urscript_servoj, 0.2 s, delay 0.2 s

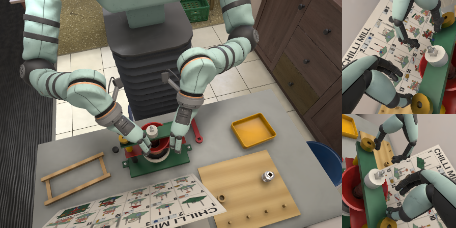R joints 35 31 -25 107 71 -96 34, 495 -124 197, 0 0 -100, 79 62 0, 37, tips 11 18 104, 18 68 105, 3 68 105. L joints 47 14 -37 94 56 -97 53, 509 -12 197, 0 0 -100, -85 53 0, 39, tips 13 -16 104, 18 -67 106, 3 -68 105. Torso joints 313. Base. Camera 754 -84 734, -51 11 -85, 25 97 -3
servoj([0.6127, 0.5425, -0.4278, 1.8592, 1.2442, -1.6701, 0.6018]) # right
rq_move(137) # right
set_thumb([0.011, 0.018, 0.104]) # right
set_index([0.018, 0.068, 0.105]) # right
set_middle([0.003, 0.068, 0.105]) # right
servoj([0.8180, 0.2501, -0.6413, 1.6485, 0.9740, -1.6987, 0.9167]) # left
rq_move(132) # left
set_thumb([0.013, -0.016, 0.104]) # left
set_index([0.018, -0.067, 0.106]) # left
set_middle([0.003, -0.068, 0.105]) # left
set_torso([0.313])
set_base([0.000, 0.000, 0.0000])

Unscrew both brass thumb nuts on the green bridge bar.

servoj([0.5543, 0.6047, -0.3941, 1.9210, 1.2815, -1.6620, 0.5871]) # right
rq_move(109) # right
set_thumb([0.014, 0.009, 0.104]) # right
set_index([0.018, 0.069, 0.105]) # right
servoj([0.7575, 0.2686, -0.6544, 1.7664, 0.9777, -1.7643, 0.9767]) # left
rq_move(112) # left
set_thumb([0.011, -0.010, 0.105]) # left
set_index([0.018, -0.068, 0.105]) # left
set_base([0.000, 0.000, 0.0001])
